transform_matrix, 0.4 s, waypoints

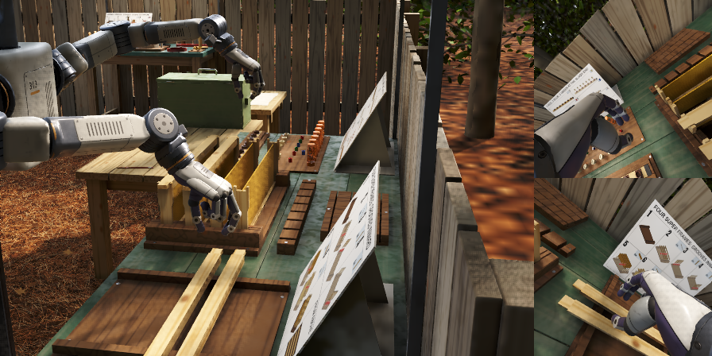R 585 -305 119, 0 0 -100, 100 -9 0, 35, tips 15 22 124, 24 71 125, 7 72 125, -10 40 66, -22 39 59. L 574 454 244, 0 1 -100, -99 10 0, 21, tips 15 -29 125, 24 -65 125, 7 -65 125, -10 -40 65, -21 -39 60. Base. Camera 779 -1493 603, -7 95 -30, 100 7 0
right matrix: 0.094 0.996 0.002 0.585 0.996 -0.094 -0.004 -0.305 -0.004 0.002 -1.000 0.119; gripper: 0.035; thumb: 0.015 0.022 0.124; index: 0.024 0.071 0.125; middle: 0.007 0.072 0.125; ring: -0.010 0.040 0.066; little: -0.022 0.039 0.059
left matrix: -0.104 -0.995 0.000 0.574 -0.995 0.104 0.005 0.454 -0.005 0.000 -1.000 0.244; gripper: 0.021; thumb: 0.015 -0.029 0.125; index: 0.024 -0.065 0.125; middle: 0.007 -0.065 0.125; ring: -0.010 -0.040 0.065; little: -0.021 -0.039 0.060
base: 0.000 0.000 0.000

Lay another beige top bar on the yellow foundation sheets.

right matrix: 0.102 0.995 0.002 0.605 0.995 -0.102 0.001 -0.441 0.001 0.002 -1.000 0.044; thumb: 0.015 0.021 0.124; index: 0.024 0.072 0.125; middle: 0.007 0.071 0.125; little: -0.021 0.040 0.059
left matrix: -0.104 -0.995 0.000 0.574 -0.995 0.104 0.006 0.454 -0.006 0.001 -1.000 0.244; little: -0.021 -0.039 0.059
